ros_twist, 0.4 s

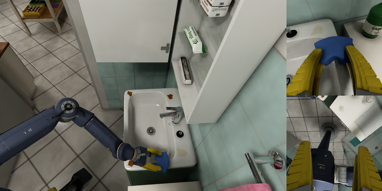R 351 -101 1421, 0 0 -100, 6 -100 0, 110. L 728 -31 867, 62 -57 -53, -68 -73 0, 60. Camera 488 -190 1851, 37 48 -79, 79 -61 0

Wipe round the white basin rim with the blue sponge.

right_twist: {linear: {x: 0.000, y: 0.000, z: 0.000}, angular: {x: 0.00, y: 0.00, z: 0.00}}
right_gripper: {position: 0.110}
left_twist: {linear: {x: -0.197, y: 0.138, z: 0.000}, angular: {x: 0.00, y: 0.00, z: -0.44}}
left_gripper: {position: 0.059}
